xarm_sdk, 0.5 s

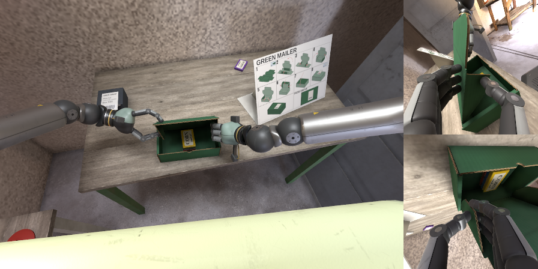R 509 -107 933, 62 38 -69, -24 93 29, 0, tips 0 -7 144, 23 6 147, 0 7 146, -23 8 146. L 521 117 968, -14 -95 -27, -77 28 -58, 35, tips 0 28 144, 23 -25 146, 0 -25 147, -23 -25 146. Base. Head -6 58. Camera 123 -6 1539, 52 -5 -85, -10 -100 0
right.set_servo_cartesian([509.1, -107.1, 933.2, 157.3, 41.8, 179.2])
right.set_gripper_position(0)
right.move_thumb(0.0, -7.0, 143.6)
right.move_index(23.0, 6.2, 146.5)
right.move_middle(0.0, 7.5, 146.4)
right.move_ring(-23.0, 8.0, 146.1)
left.set_servo_cartesian([520.6, 116.6, 968.5, -115.1, -50.4, -168.6])
left.set_gripper_position(238)
left.move_thumb(0.0, 27.7, 144.4)
left.move_index(23.0, -25.2, 146.2)
left.move_middle(0.0, -25.2, 146.5)
left.move_ring(-23.0, -24.7, 146.5)
base.move(0.0, 0.0, 0.0)
head.move(-5.7, 58.3)

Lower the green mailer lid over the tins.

right.set_servo_cartesian([509.4, -107.3, 930.8, 157.4, 41.5, 179.5])
right.move_thumb(0.0, 11.1, 134.5)
right.move_index(23.0, -4.7, 140.4)
right.move_middle(0.0, -10.4, 137.4)
right.move_ring(-23.0, -8.5, 138.4)
left.set_servo_cartesian([525.6, 107.1, 971.4, -115.1, -50.5, -168.3])
left.set_gripper_position(175)
left.move_thumb(0.0, 21.6, 144.1)
left.move_index(23.0, -22.6, 145.9)
left.move_middle(0.0, -22.2, 145.9)
left.move_ring(-23.0, -21.3, 146.4)
base.move(-0.1, -0.1, 0.0)
head.move(-5.9, 58.3)
